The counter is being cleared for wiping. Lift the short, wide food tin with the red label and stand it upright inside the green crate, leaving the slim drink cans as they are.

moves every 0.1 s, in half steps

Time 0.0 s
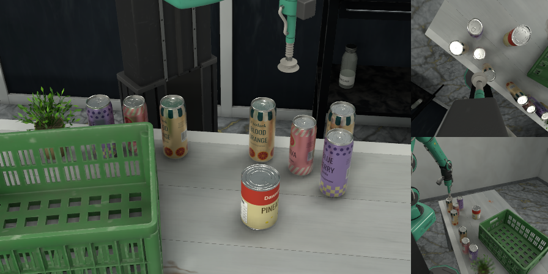C538 R537663524500600501422500437040e507532564

R498500499
R495500493
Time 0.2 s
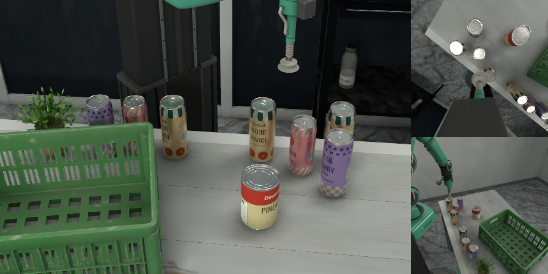C538 R537663524500600501422500437040e507532564

R490502481498500499500
R484506458
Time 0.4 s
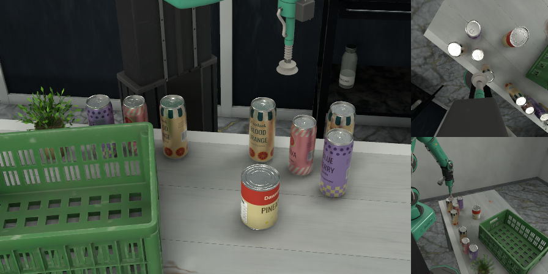C538 R536663521500600500422500437040e507532563

R475510435496500498500
R469512416493500496500
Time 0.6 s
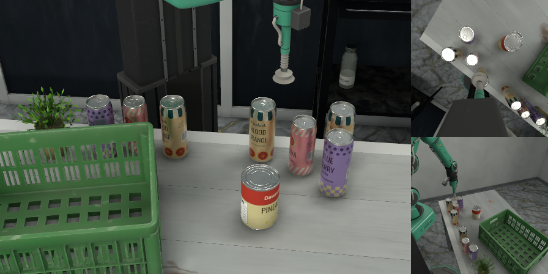C538 R533665513501600499422500437040e507534559

R464514405491500495500
R463518402490500497500
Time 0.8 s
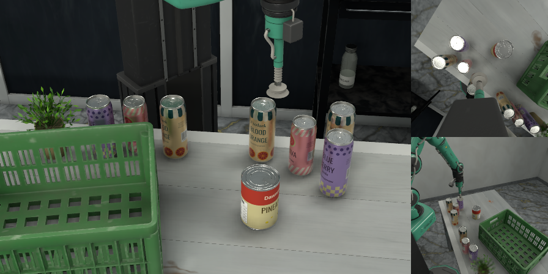C538 R529667502503600496422500437040e506537553

R463522402488500498500
R464528405488500498500
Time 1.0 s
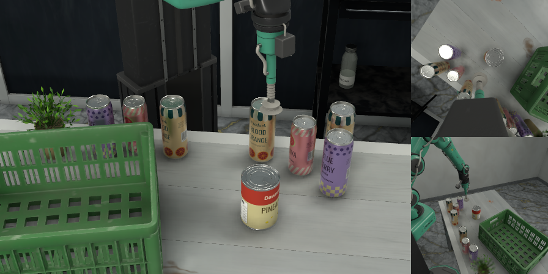C538 R526669491504600492422498437040e504540547

R465536410489500499500
R472546423491500500500
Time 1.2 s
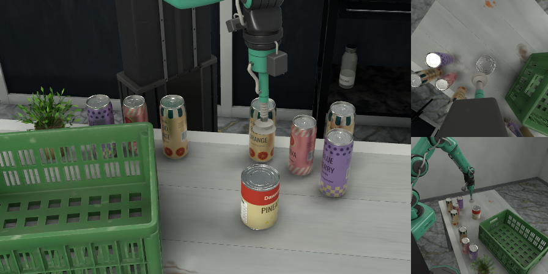C538 R522674481504599489422496438040e503545541

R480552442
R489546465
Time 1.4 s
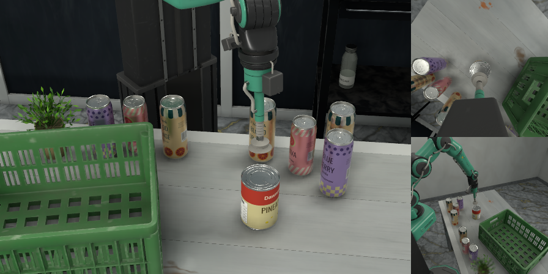C538 R520680475504599488422496438040e503550535

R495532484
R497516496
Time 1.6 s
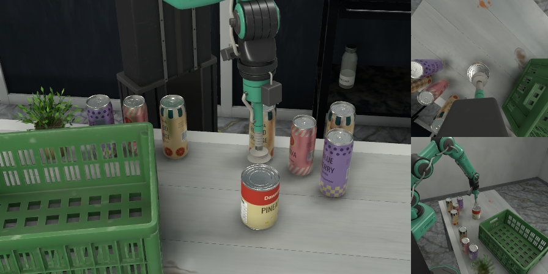C538 R520683474504599488422495438040e503554532

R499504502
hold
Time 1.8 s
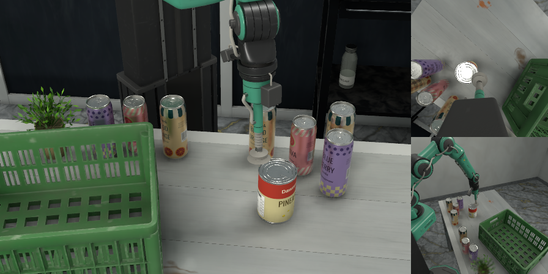C538 R520684474504599487422495438040e503554532

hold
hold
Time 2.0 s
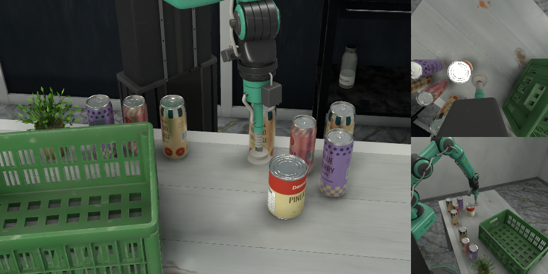C538 R520684474504599487422495438040e503554532

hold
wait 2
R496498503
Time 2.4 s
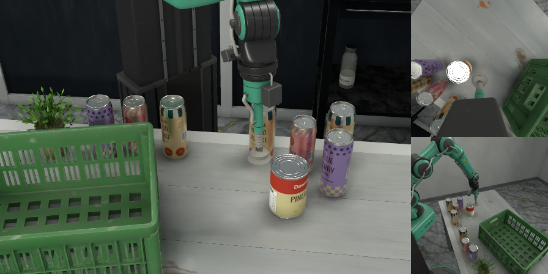C538 R520684474504599487422495438040e504554532

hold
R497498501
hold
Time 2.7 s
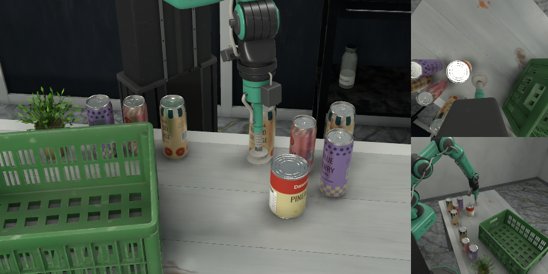C538 R520683474504599487422495438040e503554532

R503500504
R515504510
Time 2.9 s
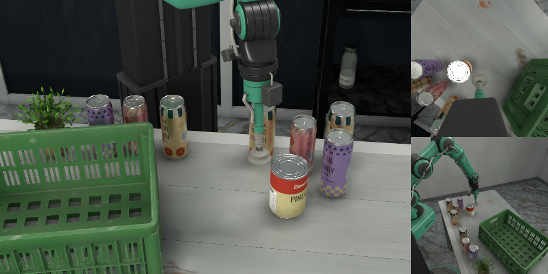C538 R521684474504599487422495438040e504554532

R534510517
R554516526501500498500
